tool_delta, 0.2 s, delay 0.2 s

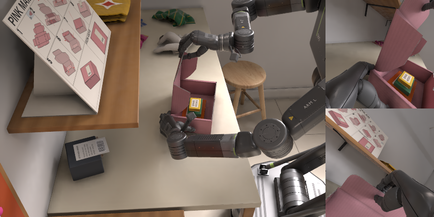R 56 668 1054, -70 70 12, -69 -71 11, 0, tips 16 37 123, 22 51 124, 4 51 124, -13 51 122, -27 56 110. L 47 908 954, 45 57 69, 77 14 -62, 96, tips 15 12 122, 21 -107 124, 4 -106 125, -12 -107 122, -28 -105 102. Base. Camera 1750, -2 66 75, 100 2 0

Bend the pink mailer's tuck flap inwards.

R500458502463500500500t502521492i497488494m501496498r501494497l500497499 L500500500t500500500i500501500m500500500r500500500l500500501 B500500500
